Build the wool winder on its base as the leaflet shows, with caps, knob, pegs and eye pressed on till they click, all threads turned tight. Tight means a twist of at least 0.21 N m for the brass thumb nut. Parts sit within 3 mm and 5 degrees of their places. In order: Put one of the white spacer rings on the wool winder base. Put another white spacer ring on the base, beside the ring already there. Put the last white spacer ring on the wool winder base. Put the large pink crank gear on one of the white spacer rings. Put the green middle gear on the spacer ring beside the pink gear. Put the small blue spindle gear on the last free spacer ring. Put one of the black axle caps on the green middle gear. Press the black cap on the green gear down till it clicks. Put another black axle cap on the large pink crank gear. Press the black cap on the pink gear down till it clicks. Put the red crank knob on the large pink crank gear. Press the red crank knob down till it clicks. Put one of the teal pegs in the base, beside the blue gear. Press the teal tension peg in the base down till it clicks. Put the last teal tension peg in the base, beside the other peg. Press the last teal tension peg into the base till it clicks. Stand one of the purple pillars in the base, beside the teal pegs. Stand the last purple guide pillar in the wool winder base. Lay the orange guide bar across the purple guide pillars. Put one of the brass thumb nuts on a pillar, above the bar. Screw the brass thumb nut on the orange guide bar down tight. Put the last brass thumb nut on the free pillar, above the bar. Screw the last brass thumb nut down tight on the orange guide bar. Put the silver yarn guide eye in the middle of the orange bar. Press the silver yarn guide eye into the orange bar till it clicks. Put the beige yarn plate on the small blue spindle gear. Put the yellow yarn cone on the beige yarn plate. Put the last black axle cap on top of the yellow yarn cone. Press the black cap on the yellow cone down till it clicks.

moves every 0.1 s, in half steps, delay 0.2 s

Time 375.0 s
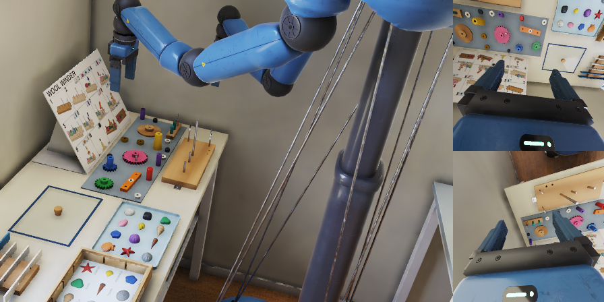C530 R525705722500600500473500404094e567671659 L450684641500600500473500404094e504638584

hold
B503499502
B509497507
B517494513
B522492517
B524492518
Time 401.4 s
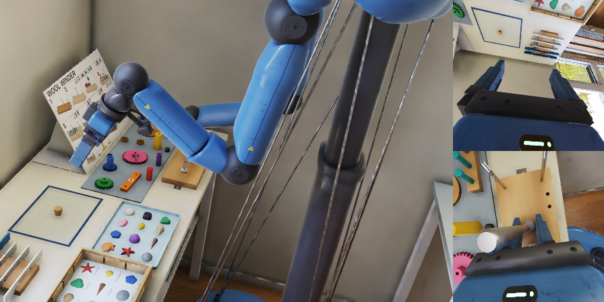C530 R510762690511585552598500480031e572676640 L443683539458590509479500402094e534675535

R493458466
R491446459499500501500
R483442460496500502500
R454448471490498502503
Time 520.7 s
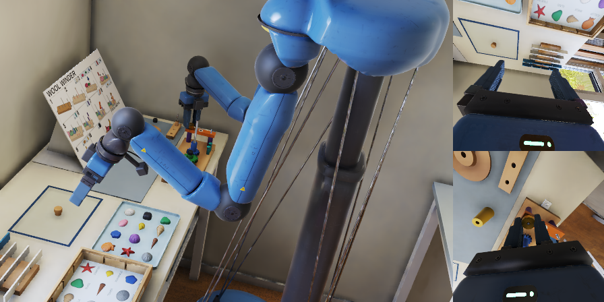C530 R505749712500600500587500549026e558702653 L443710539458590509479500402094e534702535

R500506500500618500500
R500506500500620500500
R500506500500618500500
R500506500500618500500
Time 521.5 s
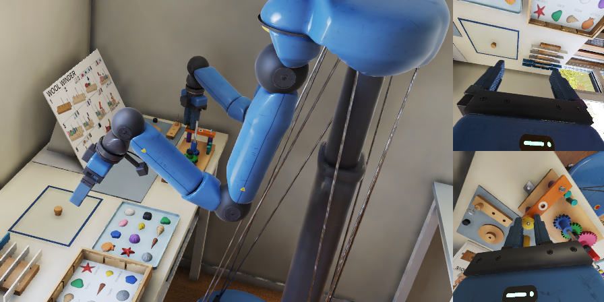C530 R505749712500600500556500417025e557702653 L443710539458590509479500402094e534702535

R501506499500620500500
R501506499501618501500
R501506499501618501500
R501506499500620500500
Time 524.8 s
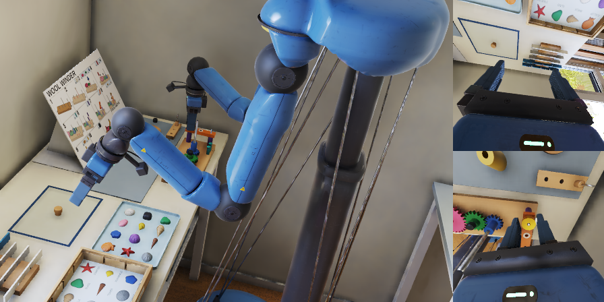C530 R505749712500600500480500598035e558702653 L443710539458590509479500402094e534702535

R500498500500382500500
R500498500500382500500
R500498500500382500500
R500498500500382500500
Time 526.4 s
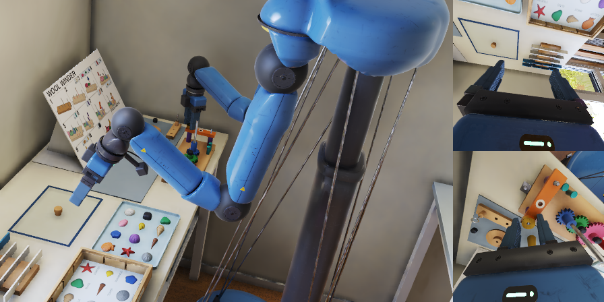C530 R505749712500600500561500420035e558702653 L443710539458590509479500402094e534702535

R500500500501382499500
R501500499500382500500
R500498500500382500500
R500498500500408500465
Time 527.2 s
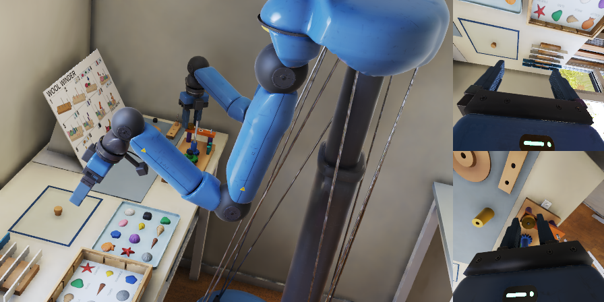C530 R505749712500600500587500549035e558702653 L443710539458590509479500402094e534702535

hold
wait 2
R500502500500550500500
R500506500500600500500
R500506500500618500500
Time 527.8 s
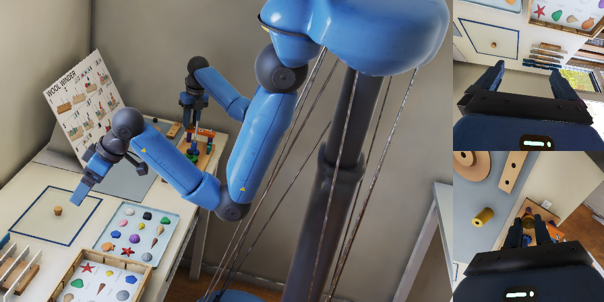C530 R505749712500600500589500545027e558702653 L443710539458590509479500402094e534702535

R500506500500620500500
R500506500500618500500
R500506500500618500500
R500506500499620501500
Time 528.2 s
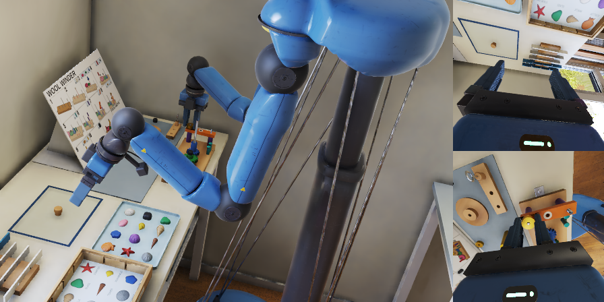C530 R505749712500600500591500460027e557702653 L443710539458590509479500402094e534702535

R500506500501620501500
R500506500500620500500
R501506499500620500500
R501506499500618500500
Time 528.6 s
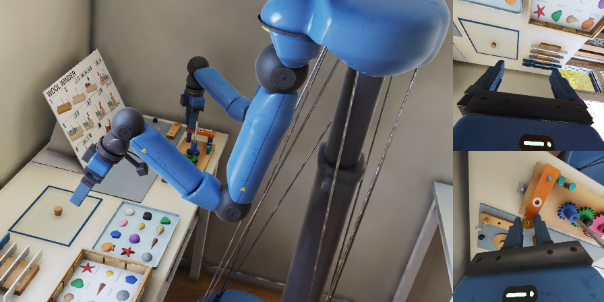C530 R505749712500600500526500403027e558702653 L443710539458590509479500402094e534702535

R501506499499620501500
R501506499499620501500
R501506499500620500500
R501506499500620500500
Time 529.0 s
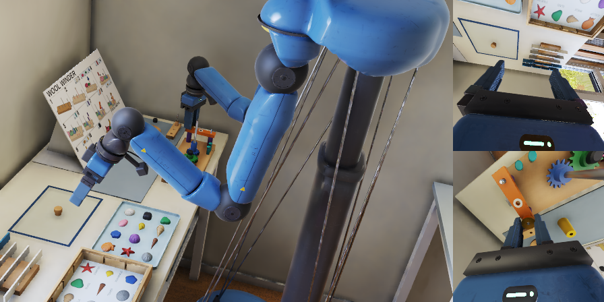C530 R505749712500600500440500420027e558702653 L443710539458590509479500402094e534702535

R501506499499620501500
R501506499499618501500
R501506499499618501500
R501506499499620501500
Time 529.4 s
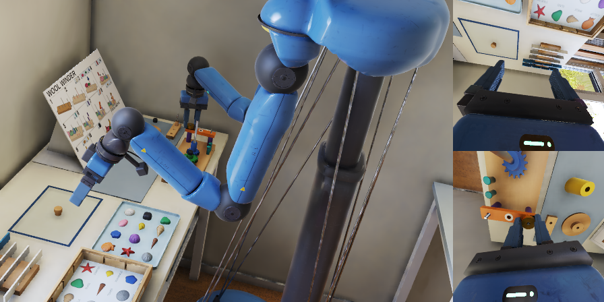C530 R505749712500600501400500508027e558702653 L443710539458590509479500402094e534702535

R500506500499620501500
R500506500499620501500
R500506500500620500500
R500506500500620500500
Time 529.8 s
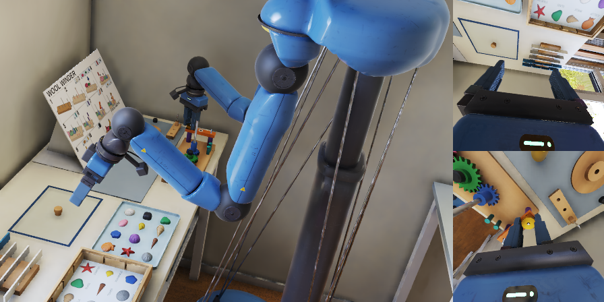C530 R505749712500600500435500576027e558702653 L443710539458590509479500402094e534702535

R500506500500620500500
R500506500499618501500
R500506500499612501500
R500506500500570500500
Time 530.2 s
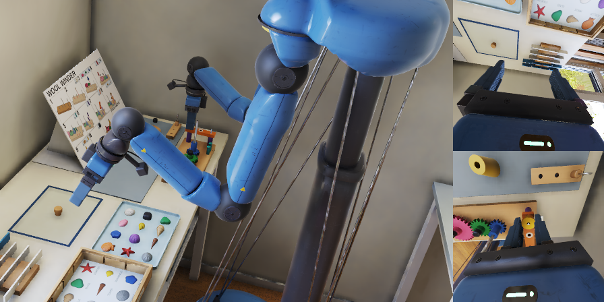C530 R505749712500600500519500598027e558702653 L443710539458590509479500402094e534702535

hold
R500506500500504500500
hold
R500506500500500500510
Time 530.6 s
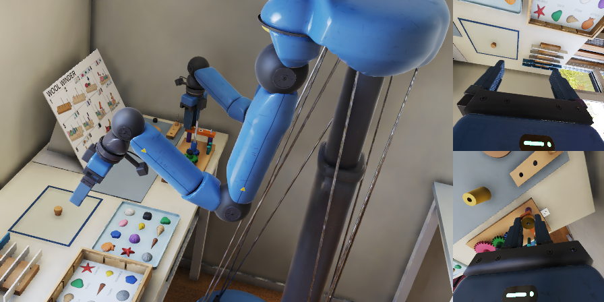C530 R505749712500600500558500582027e558702653 L443710539458590509479500402094e534702535

R500506500500500500508
hold
hold
R501500499500492500500
R501498499500452500500
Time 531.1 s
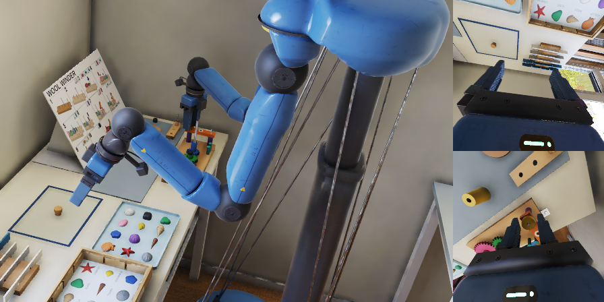C530 R505750712500600500558500582037e558702653 L443710539458590509479500402094e534702535

R500496500500408500500
R500496500500388500500
R500498500500384500500
R500498500500384500500
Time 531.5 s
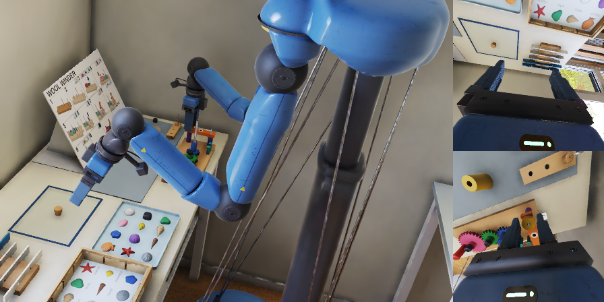C530 R505750711500600500525500597035e558702653 L443710539458590509479500402094e534702535

R500498500500384500500
R500498500500384500500
R500498500500384500500
R500498500500384500500
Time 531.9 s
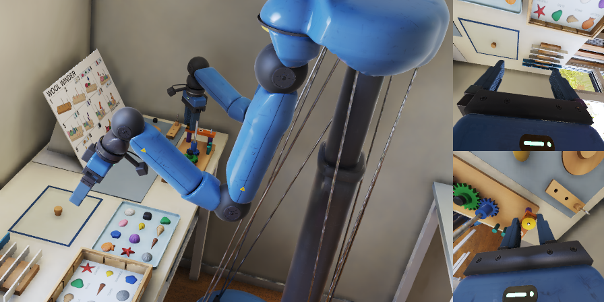C530 R505749711500600500441500581035e558702653 L443710539458590509479500402094e534702535

R500498500500384500500
R500500500500384500500
R500500500500384500500
R500500500501384499500
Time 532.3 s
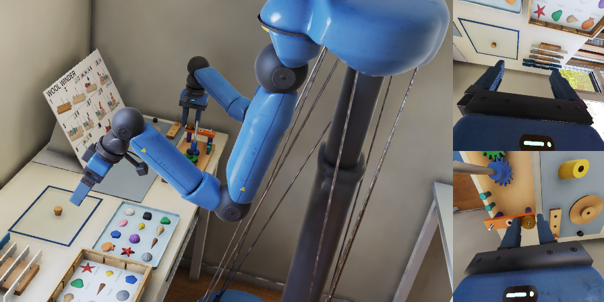C530 R505749711500600500400500495035e558702653 L443710539458590509479500402094e534702535

R500500500501384499500
R501500499500384500500
R501500501500384500500
R501500501500384500500
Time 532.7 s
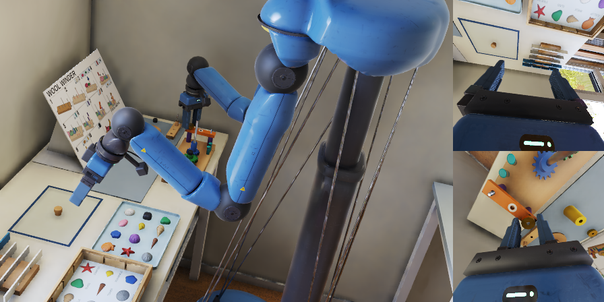C530 R505749711500600500432501427035e558702653 L443710539458590509479500402094e534702535

R500498500500384500500
R500498500500384500500
R500500500500392500465
R500500500500432500500
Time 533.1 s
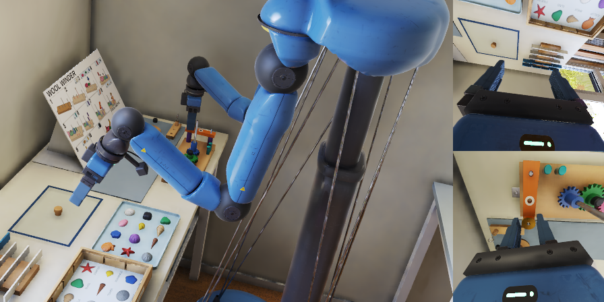C530 R505749712500600500513500401035e558702653 L443710539458590509479500402094e534702535

hold
hold
hold
R500500500500500500500
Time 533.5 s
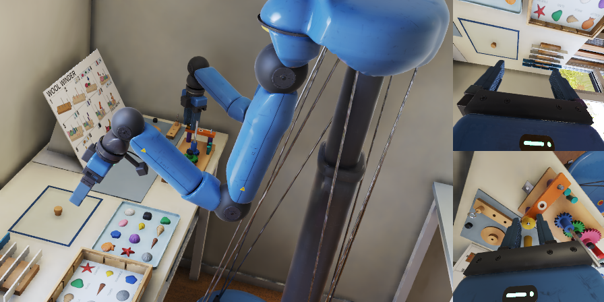C530 R505749712500600500561500420026e558702653 L443710539458590509479500402094e534702535

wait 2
R500502500500546500500
R500506500500594500500
R500506500500610500500
R500506500500610500500
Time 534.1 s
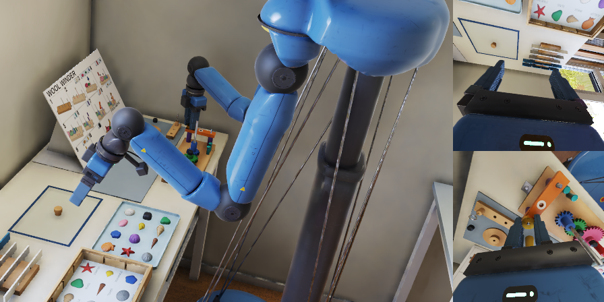C530 R505749712500600500549500413025e558702653 L443710539458590509479500402094e534702535

R500506500500610500500
R500506500500612500500
R500506500500612500500
R500506500500612500500
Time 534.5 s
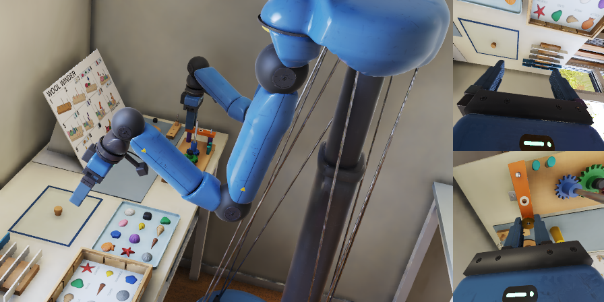C530 R505749712500600500469500405025e558702653 L443710539458590509479500402094e534702535

R500506500500612500500
R500506500500612500500
R500506500499614501500
R500506500499614501500
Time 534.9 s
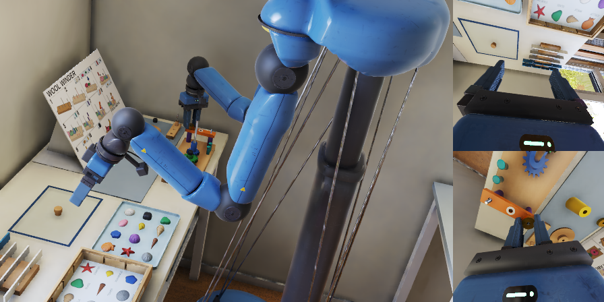C530 R505749712500600500409500459025e558702653 L443710539458590509479500402094e534702535

R501506499500614500500
R501504499500614500500
R500502500500614500500
R500502500500606500500
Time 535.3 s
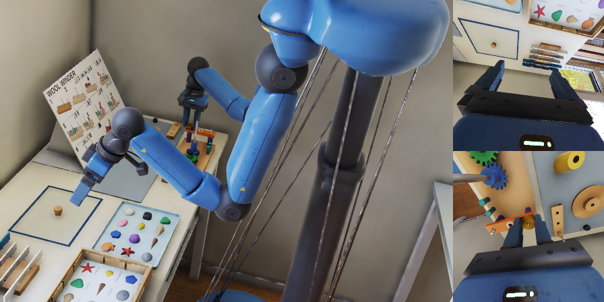C530 R505749712500600500409500540027e558702653 L443710539458590509479500402094e534702535

R500502500500568500500
hold
R501500499500506500500
hold
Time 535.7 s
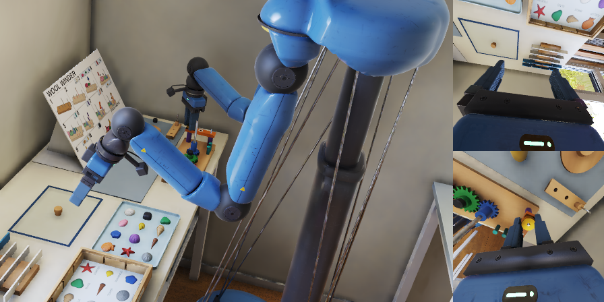C530 R505750712500600500456500590027e558702653 L443710539458590509479500402094e534702535

hold
R501500499500500500510
hold
hold
hold
